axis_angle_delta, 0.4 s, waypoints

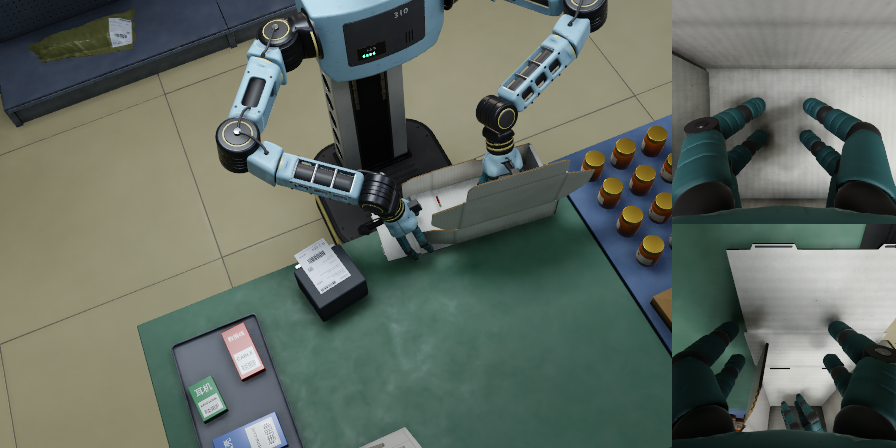R 502 -114 806, 4 33 -94, -99 11 -1, 83, tips 19 -50 131, 19 49 132, -19 49 131, -19 -50 132. L 510 111 806, 42 -5 -90, -13 -99 0, 34, tips 18 25 131, 19 -25 131, -19 -25 131, -19 25 131. Base. Camera 1303 -438 2368, -50 9 -86, 37 92 -12

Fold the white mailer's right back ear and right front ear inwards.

right position: -3.3 5.7 -0.1; rotation: 0.92 0.38 -0.07 0.2; gripper: 8.3; thumb: 0.0 0.0 0.0; index: 0.0 0.0 0.0; middle: 0.0 0.0 0.0; ring: 0.0 0.0 0.0
left position: 0.0 0.0 -1.1; rotation: 0.30 -0.44 0.85 0.2; gripper: 3.5; thumb: 0.0 0.1 0.0; index: 0.0 -0.1 0.0; middle: 0.0 -0.3 0.1; ring: 0.0 0.9 0.2
base: 0.0 0.0 0.0
